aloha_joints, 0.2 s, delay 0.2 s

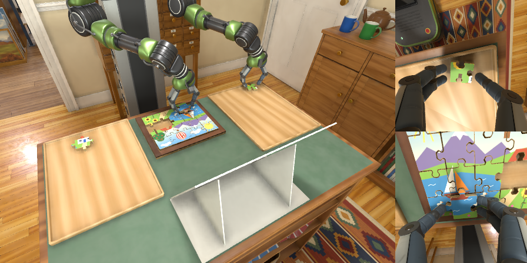R joints -31 -2 89 36 -68 113, 383 33 43, 0 -1 -100, -1 -100 1, 55, tips 0 -36 145, 12 36 146, -12 36 146. L joints 24 -13 98 -33 -61 -123, 358 406 38, -1 -1 -100, 32 95 -1, 52, tips 0 35 145, 12 -34 146, -12 -34 146. Torso joints 759. Base. Camera 1061 -284 585, -64 36 -68, 48 88 2
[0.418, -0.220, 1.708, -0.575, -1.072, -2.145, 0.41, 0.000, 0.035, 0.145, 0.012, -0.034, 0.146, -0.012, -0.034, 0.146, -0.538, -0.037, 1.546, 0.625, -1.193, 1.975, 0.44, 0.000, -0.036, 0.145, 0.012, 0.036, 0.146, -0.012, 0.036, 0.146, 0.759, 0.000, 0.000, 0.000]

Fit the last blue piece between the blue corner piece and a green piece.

[0.412, -0.218, 1.677, -0.593, -1.044, -2.116, 0.41, 0.000, 0.035, 0.145, 0.012, -0.034, 0.146, -0.012, -0.034, 0.146, -0.534, -0.043, 1.548, 0.635, -1.189, 1.956, 0.32, 0.000, -0.031, 0.145, 0.012, 0.031, 0.146, -0.012, 0.032, 0.146, 0.758, 0.000, 0.000, 0.000]
